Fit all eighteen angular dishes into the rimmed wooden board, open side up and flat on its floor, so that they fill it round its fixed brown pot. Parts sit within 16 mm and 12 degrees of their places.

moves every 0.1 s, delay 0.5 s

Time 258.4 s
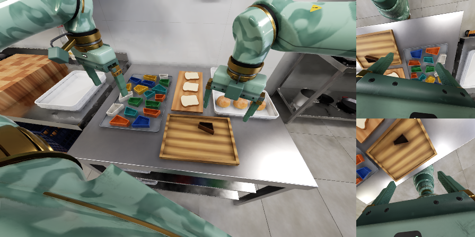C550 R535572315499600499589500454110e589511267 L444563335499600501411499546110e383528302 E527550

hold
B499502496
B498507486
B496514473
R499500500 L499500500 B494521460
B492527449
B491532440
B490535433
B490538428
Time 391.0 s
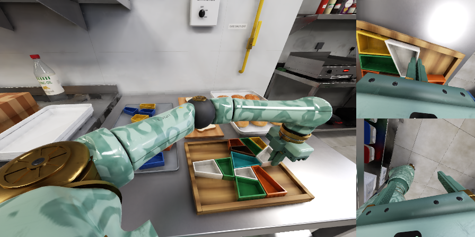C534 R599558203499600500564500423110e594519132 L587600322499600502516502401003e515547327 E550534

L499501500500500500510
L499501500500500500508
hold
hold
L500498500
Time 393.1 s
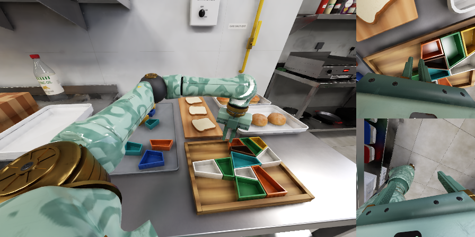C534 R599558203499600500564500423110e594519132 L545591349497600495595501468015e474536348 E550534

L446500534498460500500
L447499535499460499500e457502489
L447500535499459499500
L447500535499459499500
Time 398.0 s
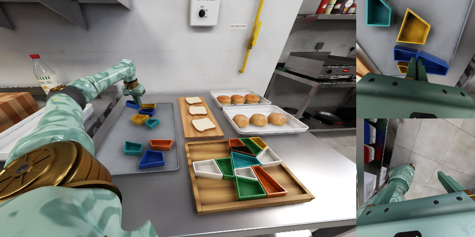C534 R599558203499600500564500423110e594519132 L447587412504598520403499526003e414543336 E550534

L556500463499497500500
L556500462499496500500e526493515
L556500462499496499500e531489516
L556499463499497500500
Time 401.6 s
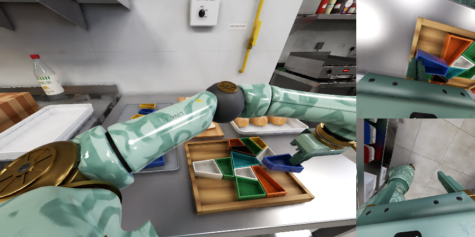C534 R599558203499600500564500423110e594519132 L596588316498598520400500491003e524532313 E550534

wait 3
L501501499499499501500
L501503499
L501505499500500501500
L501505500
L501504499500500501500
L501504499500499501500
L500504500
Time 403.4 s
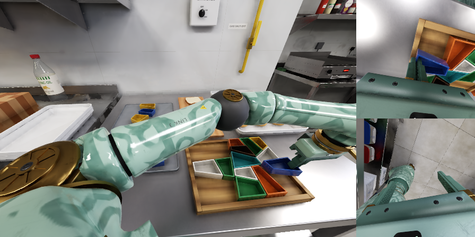C534 R599558203499600500564500423110e594519132 L597593315496598519401498489003e527536311 E550534

L499504500
L500504500
L500504500
L500504499
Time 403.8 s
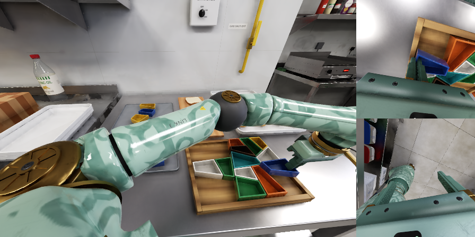C534 R599558203499600500564500423110e594519132 L596596316495598519401497489003e526537311 E550534

L499505499
L500505500
L500503500
hold
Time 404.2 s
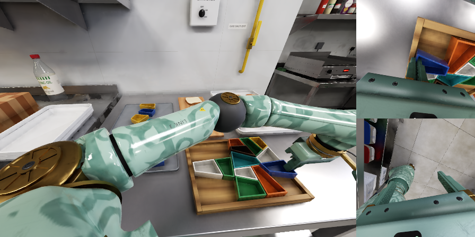C534 R599558203499600500564500423110e594519132 L596598316495598519401497489003e526538311 E550534

hold
L499501500499500500510
L499501500499500500508
hold
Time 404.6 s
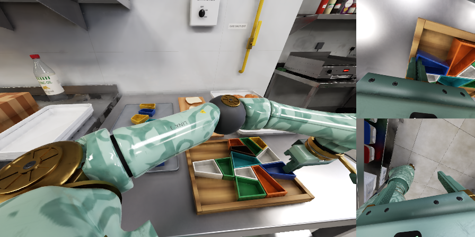C534 R599558203499600500564500423110e594519132 L596600316495598519401497489003e527540311 E550534

L500500500500500500500
L499497500
L499491500
L496483504
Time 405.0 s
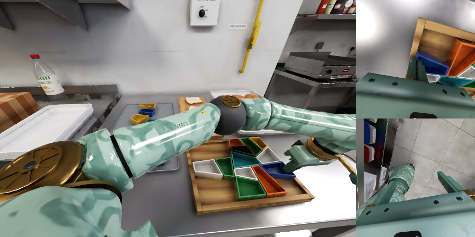C534 R599558203499600500564500423110e594519132 L596600316495598519401497489013e527540311 E550534

L491478511498500499500
L482481523496500499504
L472489536495500500500
L464496545494500500500
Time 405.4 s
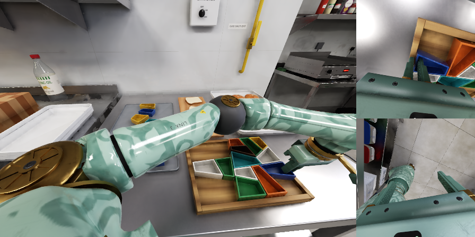C534 R599558203499600500564500423110e594519132 L596599316495598519401497490011e526539311 E550534

L460499548493501499500
L458500549493505499500
L457500549493513500500
L457500547493522501500
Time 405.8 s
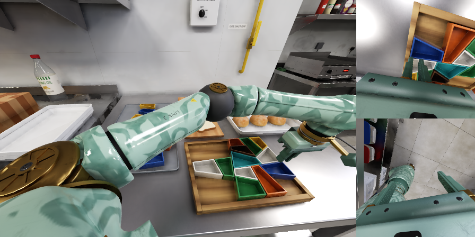C534 R599558203499600500564500423110e594519132 L588592326496599515401497490015e518534322 E550534

L456500546493532501500
L455499546493538502500
L453500546494541503500
L453500544494542504500
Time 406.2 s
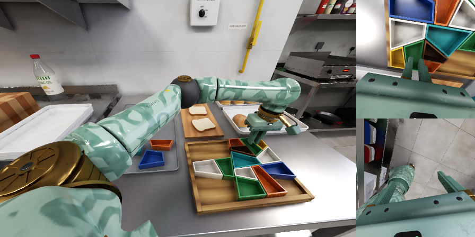C534 R599558203499600500564500423110e594519132 L571591347498600505400498500015e499536339 E550534

L452500544495541505500
L450500544496541506500
L449499544497542506500
L449499543498542507500
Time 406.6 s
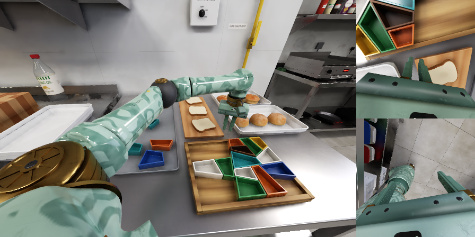C534 R599558203499600500564500423110e594519132 L551591367496600496414498552015e485541346 E550534

L449499544500542507500
L448500543501542508500
L447500543502542508500
L448499543503542507500e469504504
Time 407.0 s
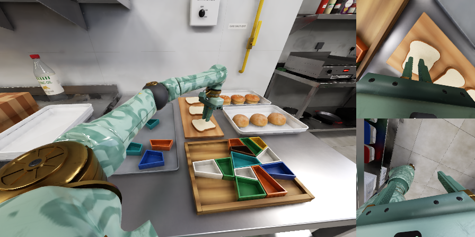C534 R599558203499600500564500423110e594519132 L529591386485599494461500592015e479544347 E550534

L448498543505542507500e462503504
L447498542506542507500e457504502
L447499541506542506500
L448498540507542504500
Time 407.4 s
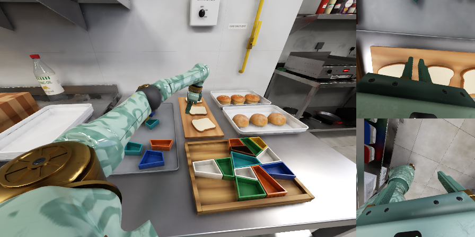C534 R599558203499600500564500423110e594519132 L506591405474596506524500597015e471547349 E550534

L449498539508542503500
L454498534508537503500
L463499527507530502500
L476501518506521500500
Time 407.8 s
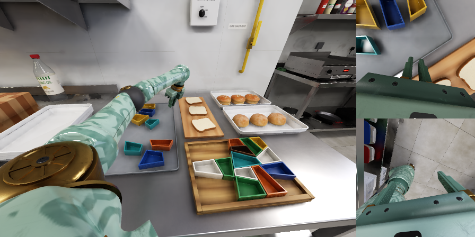C534 R599558203499600500564500423110e594519132 L483591423476593528576501565015e454548350 E550534

L488505509504511500500
L497505503
hold
L501500500500500499500
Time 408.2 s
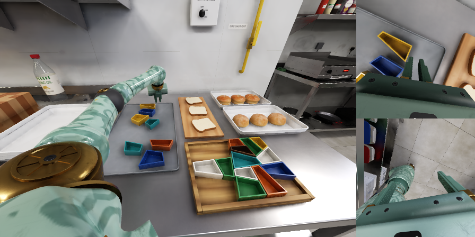C534 R599558203499600500564500423110e594519132 L463591438492589545599501516015e439549347 E550534

hold
hold
hold
hold
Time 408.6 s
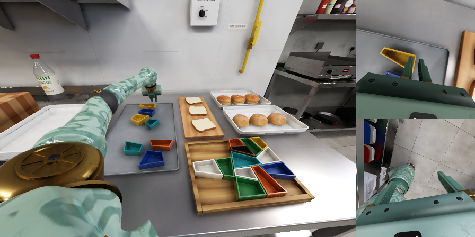C534 R599558203499600500564500423110e594519132 L460593440497588548600500506015e436549346 E550534

hold
hold
L501500499
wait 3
L499504500
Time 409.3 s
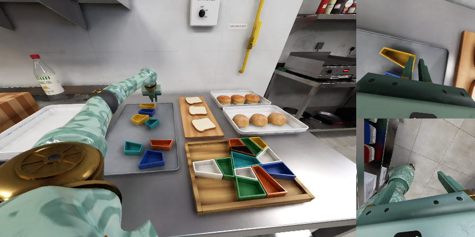C534 R599558203499600500564500423110e594519132 L460593440498588548600500506015e436549346 E550534

L499509500500500501500
L499514500
L499517500
L500516500
L500512500
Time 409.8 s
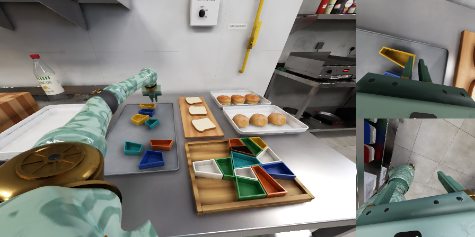C534 R599558203499600500564500423110e594519132 L461593440498588548600500506015e436550346 E550534

L499507499
L499503499
L499501500
L500500500500500500485
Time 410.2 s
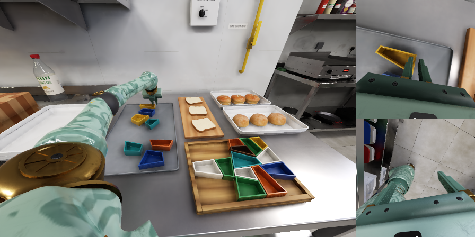C534 R599558203499600500564500423110e594519132 L460600440497588548600501506015e436552346 E550534

hold
hold
hold
L500498500
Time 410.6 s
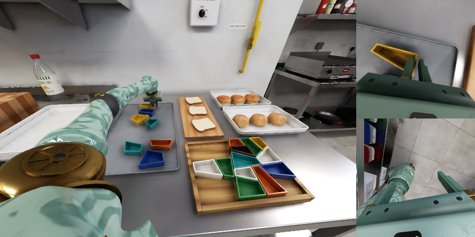C534 R599558203499600500564500423110e594519132 L460603440497588548600501506015e436553346 E550534

L500494500
L500487499
L501475496500499500500
L505466492
L513468481500498500500
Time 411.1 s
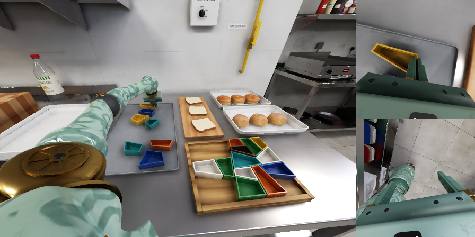C534 R599558203499600500564500423110e594519132 L460603440497588548600501506003e436553346 E550534

L521475469500496500500
L529485458499495500500
L535494451499494500500e489494496
L537499448499494500500
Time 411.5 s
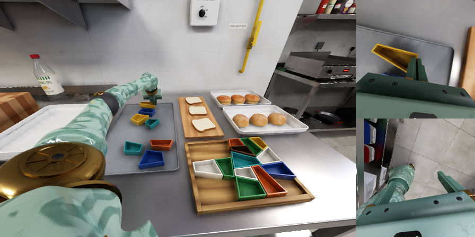C534 R599558203499600500564500423110e594519132 L461595439496588548600500507003e435550346 E550534

L538500447498494500500
L538501447498494500500
L538501447499493500500
L537501447499493500500
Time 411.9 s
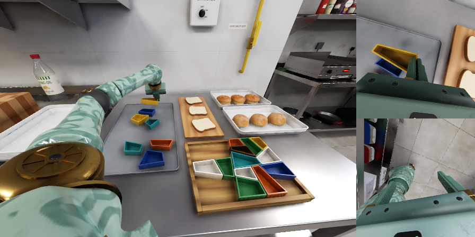C534 R599558203499600500564500423110e594518132 L471586425493587548599500513003e428547343 E550534

L538501447499493501500
L538501447499493501500e532497510
L538500448499494500500
L537499447499494500500
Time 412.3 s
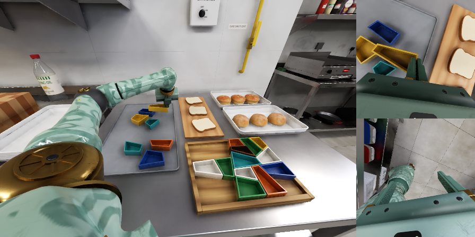C534 R599558203499600500564500423110e594519132 L487586402489587547598500522003e430547344 E550534

L537500447499493500500
L538500447499493501500
L538500447499494501500
L537500447499494500500e553471495
